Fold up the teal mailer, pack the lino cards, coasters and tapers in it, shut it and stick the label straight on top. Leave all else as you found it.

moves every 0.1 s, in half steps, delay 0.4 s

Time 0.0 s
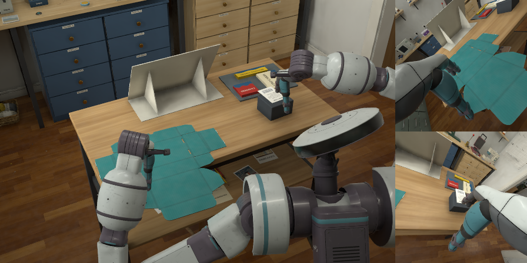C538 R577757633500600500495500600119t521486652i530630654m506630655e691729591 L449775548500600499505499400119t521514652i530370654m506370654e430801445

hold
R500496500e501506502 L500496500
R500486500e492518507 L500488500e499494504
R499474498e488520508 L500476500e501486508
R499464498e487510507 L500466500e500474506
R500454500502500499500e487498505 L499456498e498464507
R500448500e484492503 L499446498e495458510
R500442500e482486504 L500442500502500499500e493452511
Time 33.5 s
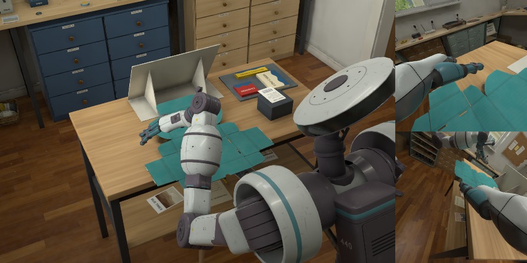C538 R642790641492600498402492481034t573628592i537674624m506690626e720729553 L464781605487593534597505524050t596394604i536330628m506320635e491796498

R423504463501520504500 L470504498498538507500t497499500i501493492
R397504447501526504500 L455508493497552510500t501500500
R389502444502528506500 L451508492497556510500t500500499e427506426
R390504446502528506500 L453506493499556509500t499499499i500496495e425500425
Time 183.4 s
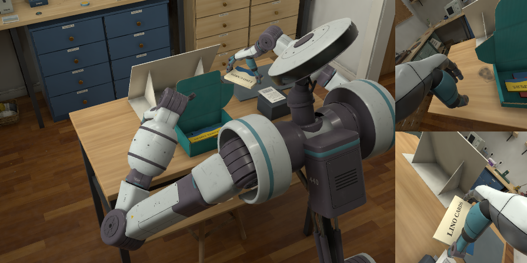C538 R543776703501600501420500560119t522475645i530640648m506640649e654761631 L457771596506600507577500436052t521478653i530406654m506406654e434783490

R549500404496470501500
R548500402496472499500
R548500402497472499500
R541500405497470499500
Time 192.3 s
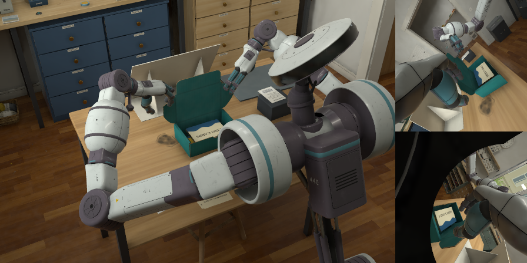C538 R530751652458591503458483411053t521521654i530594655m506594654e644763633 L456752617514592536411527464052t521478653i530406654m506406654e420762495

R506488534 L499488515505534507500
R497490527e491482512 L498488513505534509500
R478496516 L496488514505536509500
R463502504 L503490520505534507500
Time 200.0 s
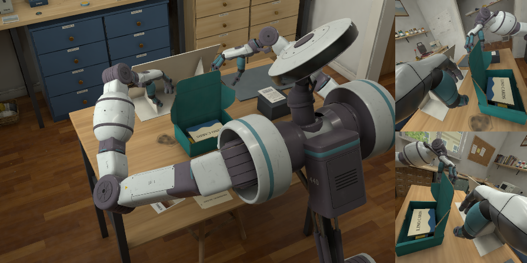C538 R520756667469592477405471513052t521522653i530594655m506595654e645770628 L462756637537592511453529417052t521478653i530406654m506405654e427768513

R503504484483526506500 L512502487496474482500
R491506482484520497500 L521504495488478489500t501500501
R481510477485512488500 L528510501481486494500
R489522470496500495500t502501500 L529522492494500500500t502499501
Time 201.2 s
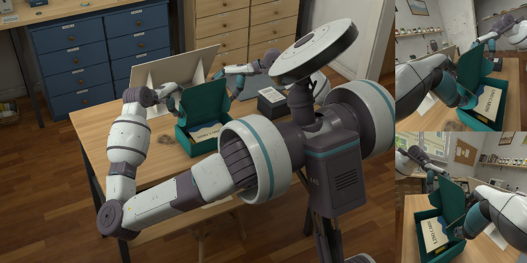C538 R519765649452585477414460531053t521521653i530595655m506595654e660784612 L478764627547585525473540413053t521479654i530406654m506405654e433781490

R510518469520474510500t500502500i501498500 L518518472519526510500
R508514469522472503500 L519516474516528516500t500498500i500501501
R509516471522472501500t499502500 L519516476514528516500
R508518474521472495500 L518518479509528520500t499497499
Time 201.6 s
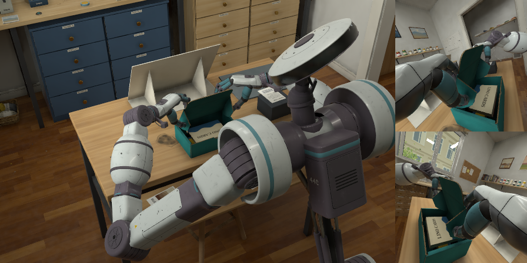C538 R522771643440578483420442515053t523522653i529596655m506595654e666791601 L481770621550578538463558428053t523478654i530405654m506405654e440790480

R504520475522472490500i500499500 L517520481506528523500t498497499
R503520478523474488500t499503499 L516520484505526526500
R503522478521476488500t499504499 L516520484504524524500
R501512485514484493500t499505499 L511510490502516516500i501500499
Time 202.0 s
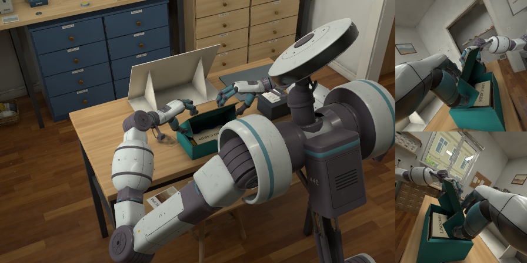C538 R524774637441579484421439490053t523521654i530594655m506595654e666791601 L484774616548579538445561443053t523479654i529406655m506405654e440790481

Lt500496499
Rt499505500 L502502499
Rt499505500 Lt500496500i500501500
R501498497t499506500 L499496496t500496500i500502500
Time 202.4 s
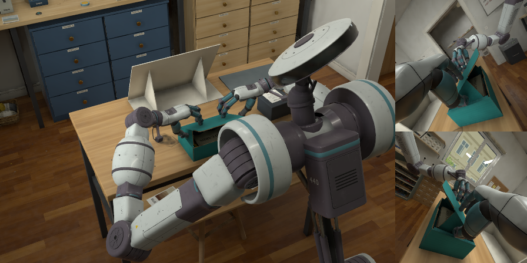C538 R525778632450586487420449468054t522520653i530594655m506595654e665788605 L487778612540585533426552456054t521480653i529406655m506405654e437787484

R514486491499502498500 L494472472495494498500t500505502i500494502m500491502
R526474482497506497500i501499500 L487444452489488498500t500520502i500480502m500476502e467460454
R531464480496508495500 L468422463484484497500t501529500i500468499m500471501
R531462487494508494500t500498500 L454422491482482496500t501523498i500476498m500476499
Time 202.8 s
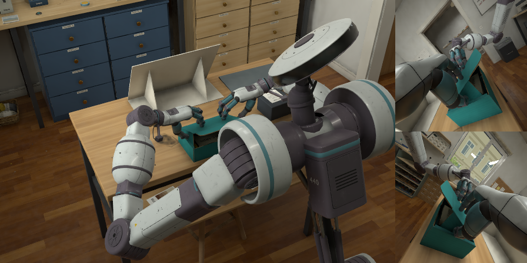C538 R525778632451586487420449467054t522520653i530594655m506595654e665788606 L487778612539586532425550457054t521480653i530406654m506405654e437787484

R525464506492510494500t500496500 L464452519477482500500t500517497m500486498
R517460524492510494500 L486486532470484506500i500494499
R515458531492510494500i499500500 L502502535469486509500i500496499
R514456527494510494500 L508506533470486511500
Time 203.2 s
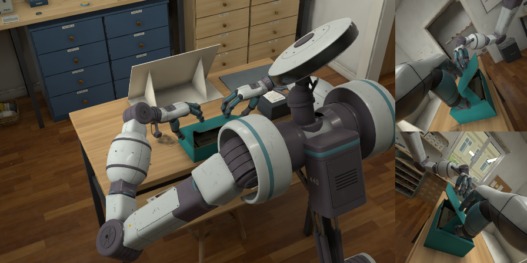C538 R531772628452587488418451472048t521526653i530594655m506595654e671784605 L483765604538588528431547445102t522502655i530380656m506380656e429777479

R500466511499504492500 L509508531470488511500
R484474497507494491500 L507506532470488511500
R473480490510490492500 L504508535468486511500
R471480489512490492500 L504510537467486509500
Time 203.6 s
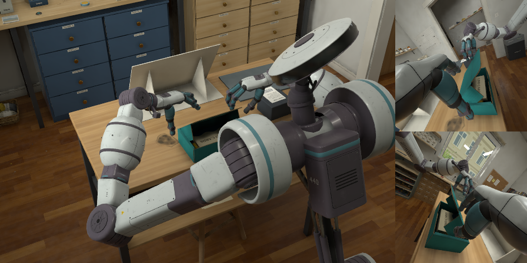C538 R535764633455588486414453481052t521522653i530594655m506595654e673778610 L479763610532594512437531429119t521514652i530371654m506370654e424770490

R472482487512488492500 L508510535469486509500
R472482487512488492500 L509510533470488511500
R471482485512488492500 L508510533470488511500
R471480485512490492500 L506510534470488511500
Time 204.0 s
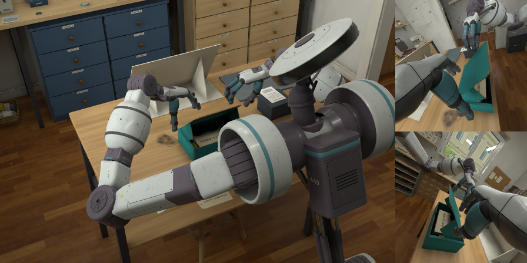C538 R532758632461591489412460476052t521522653i530594655m506595654e666774617 L480765616525597492443508419119t521514652i530370653m506370654e424765506

R472480487512490492500 L506510534470486511500
R472482487512488492500 L506510534468486511500
R472482487512488492500 L506512534468488511500
R471482485512488492500 L506512534470488511500
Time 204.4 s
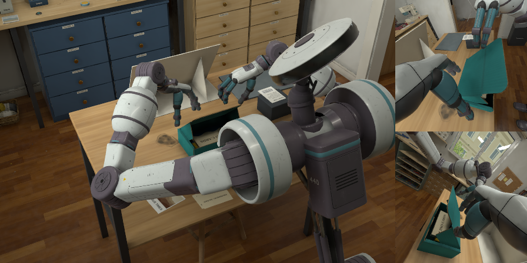C538 R526755630468595495412468465052t521522653i530594655m506595654e656770624 L482767622520594471451484414119t521514652i530370653m506370654e426760522

R472482487512490492500 L506512534470488511500e516460562
R471482485512490492500 L506512534470488511500e511446560
R472482487512488492500 L506512534470488511500e512442557
R472482487512488492500 L505514532470488511500e516444558
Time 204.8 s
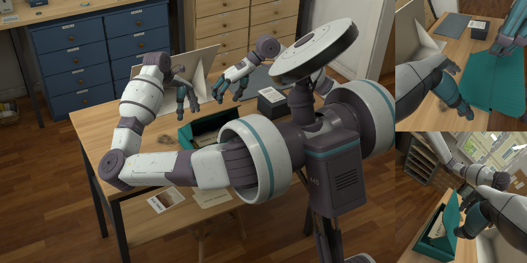C538 R520751627474597501413478455052t521522653i530594655m506595654e646765631 L483769629518585451461460417119t521514652i530370653m506370654e431755537

R472482487512490492500 L505514532470486511500e521446558
R471482485512490492500 L508518529472488512500e523450553
R471482485512488492500 L528536513484492508500e514462533
R474482486512488492500 L545554497493496505500e506492511
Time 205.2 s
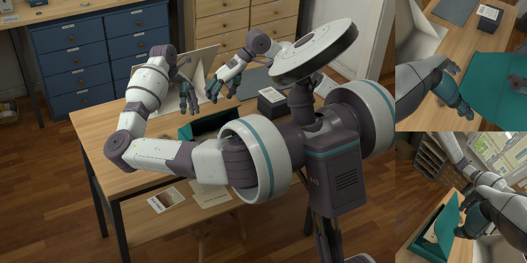C538 R514747624481598508416488447052t521522653i530594655m506595654e635760636 L484771635517573433472439426119t521514652i530370653m506370654e434743550

R484488491 L533540491
R494496496 L513516493502500499500
R502498499500500500500
R502500499
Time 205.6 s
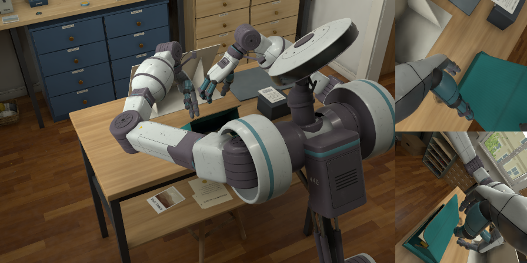C538 R509743622486598515421498439052t521522653i530594655m506595654e624754640 L488777639518561423481425437119t521514652i530370653m506370654e437736558

hold
hold
hold
hold
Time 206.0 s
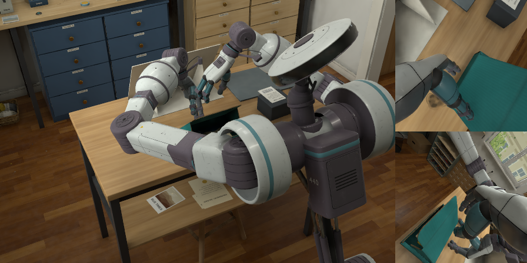C538 R507742621487598517422500438052t521522653i530594655m506595654e623753641 L491781638518561423481425437119t521514652i530370653m506370654e437737557

hold
hold
hold
hold
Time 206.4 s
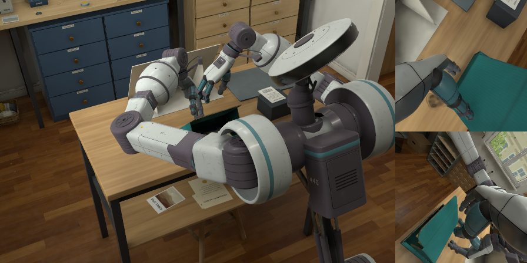C538 R507742621487598517422500438052t521522653i530594655m506595654e623753641 L491781638518561423481425436119t521514652i530370653m506370654e437737557

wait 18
R512520473 L501500497
R526542446 L504502492502498499500
R531556436 L505502490
R529556439 L505498490502498499500
R526562442 L505500490502498499500
R524568449 L503502490503498501500
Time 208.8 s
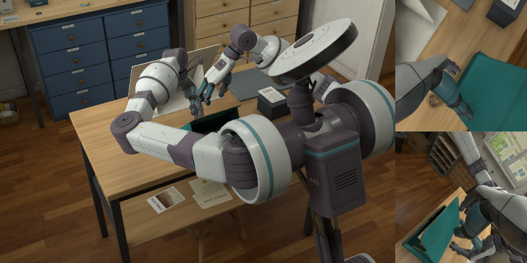C538 R510747615487598517422501438052t521522653i530594655m506595654e626756639 L491781638519561423481426436119t521514652i530370653m506370654e436738556

R521574457i501501500 L503502490
R519578464 L503500490502498499500
R515582469 L503502490
R511582477 L501500491502498499500
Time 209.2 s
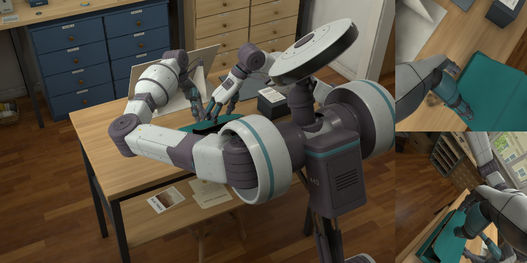C538 R516760603487598517421500438052t521522653i529594655m506595654e634765634 L492781635520563425482427434119t521514652i530370653m506370654e435739554

R507572485 L502500495
R504560494
R502554499
R500554500t501500500
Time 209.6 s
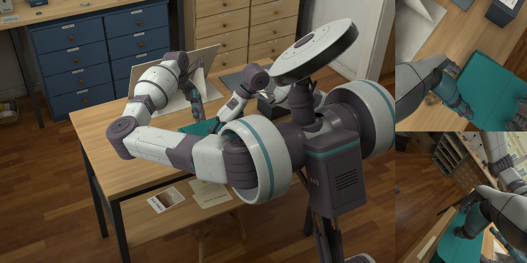C538 R519777597487598517422500438052t521522653i530594655m506595654e642774627 L493781633521564426483428433119t521514652i530370653m506370654e433739552

R499556498
R500558500
R499554503t502499501
R496544508
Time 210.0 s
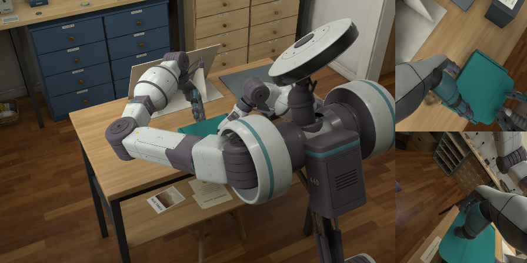C538 R519788596487598517422501438052t520522653i530594655m506595654e646778622 L493781633521564426483428433119t521514652i530370653m506370654e433739551

R492526520
R487506530t499499500
R484490533t497499500
R483480531t496498500m500499500 Li501504502
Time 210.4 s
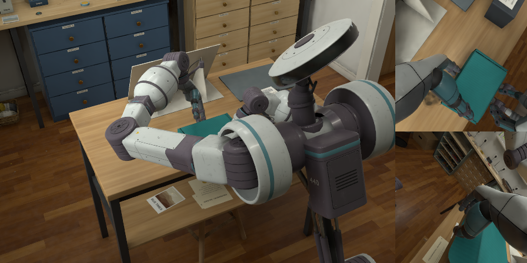C538 R519799595488598517422501438052t523522654i530595655m506595654e649782618 L493781633521564426483428433119t521514652i530369653m506370654e433739551

R489462523t495498499 Li501505502
R494448513t495498499 Li501506502
R496440508t495498499
R498442505t495498500 Li501506502
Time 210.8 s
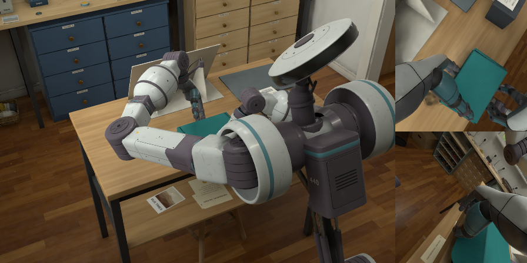C538 R517799601487598517422501438052t525522654i530595655m506595654e647781620 L493781634521565427484428432119t521514652i529367652m506370654e433739551

R495452510t495499500
R491466516
R487480524 Li502507502
R488490526t496500500
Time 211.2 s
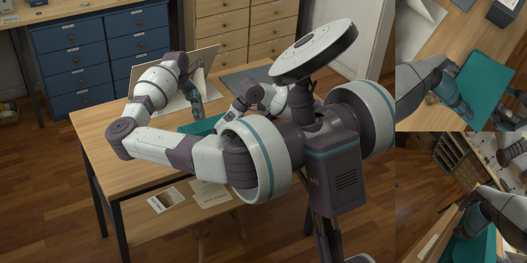C538 R516788603487598517422500438053t522521653i530595655m506594654e644777624 L493781634521565427484428432119t521514652i529368653m506370654e433739551

R491496518
Rt496500500 L501500497i501506502
Li501506502
Rt497501500
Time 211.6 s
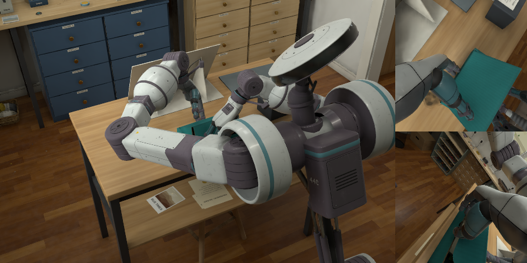C538 R514783607487598517421500438053t521521653i530595655m506594654e641774626 L493781634521564426484428432119t521514652i530370653m506370654e433739551

hold
Rt498501500 Li501506501
Li501507502
Li501508502
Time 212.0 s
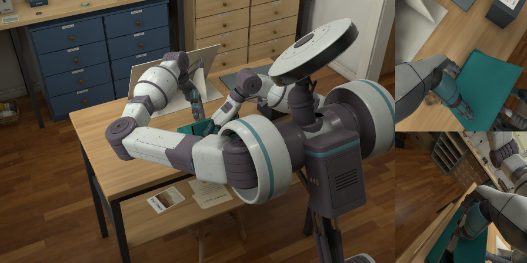C538 R514783607487598517421500438053t520521653i530595655m506594654e641774627 L493781633521564426484428433119t521514652i530371654m506370654e433739551

Rt499500499 Li501511503
hold
Li501510502
L502502495506498500500i501508502
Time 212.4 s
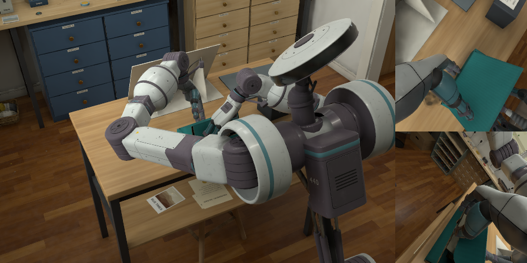C538 R514783607487598517421501438052t520522654i530595655m506594654e641774627 L493781634521564426484428433119t521514652i530373654m506370654e433739551

L504504488517494500500
L504506482523490498500i500507502
L503506480523490498500i500504501
L504508482521492499500i500502500
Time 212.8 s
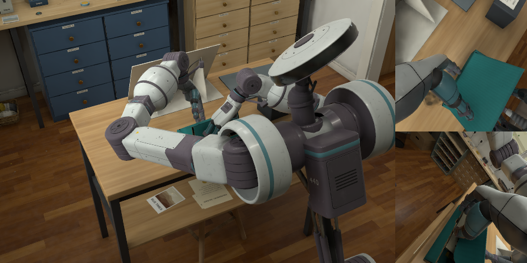C538 R514783607487598517422500438051t521523653i530595655m506594654e641774627 L493781634521566428485429431119t521514652i530380656m506370654e432740551

R502498499t499498501 L505510485521494499500i501500499
R505494490m499500500 L505514485522494501500t500497501i501497499
R509490478t500499501m499500500 L505516485522494501500t500495502i500490498e478508450
R521484463t501501500 L504514486525494500500t500494502i499489498
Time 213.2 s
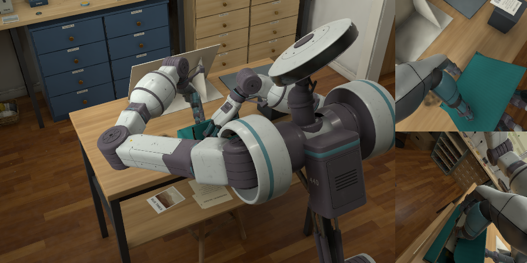C538 R514783607487598517422501438052t521522653i530595655m506594654e641774627 L494783631526577441490441420119t522516651i530384657m506370654e427742540

R535476449 L504516486530494500500t500493502i499491498
R552470461 L503520484530494502500
R568462489t501500500 L502518487530494502500t500495502
R558470507 L503516490528496501500
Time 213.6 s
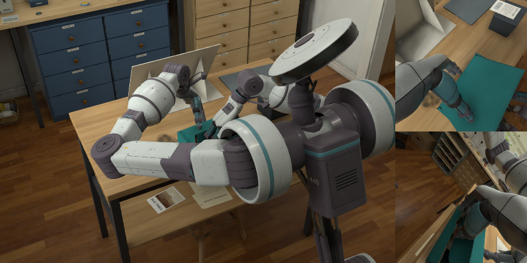C538 R516782603487598517422501438054t520521654i530595655m506595655e642774626 L495785629527585454494454411119t522517651i530374655m506370654e423744531

R531488508 L502516495523498500500
L501514496515498499500
hold
hold
